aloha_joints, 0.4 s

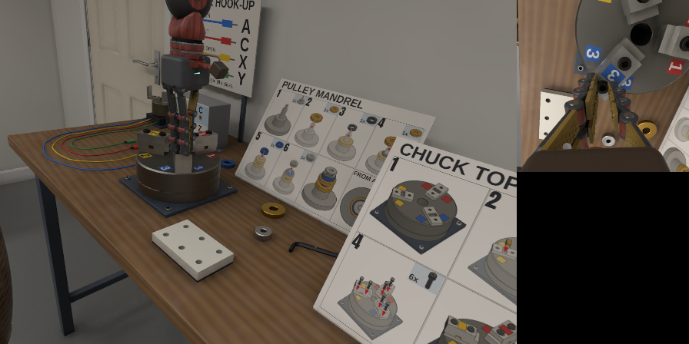R joints 35 6 33 98 0 43 -116, 448 -293 151, 0 0 -100, 99 -15 0, 14. Torso joints 253. Camera -149 -656 408, 87 28 -41, 35 -93 11
[0.613, 0.098, 0.578, 1.716, 0.000, 0.747, -2.031, 0.10, 0.253]

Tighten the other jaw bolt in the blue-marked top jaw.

[0.617, 0.100, 0.578, 1.715, 0.005, 0.750, -1.065, 0.00, 0.253]
